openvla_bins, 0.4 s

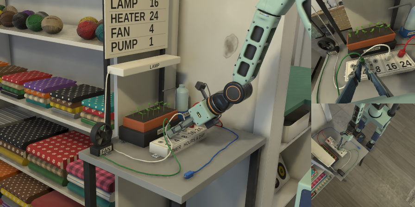R 64 93 1270, -63 46 63, 60 -23 77, 14. Camera 538, 2 -95 -30

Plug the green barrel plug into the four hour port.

128 127 128 129 128 129 0
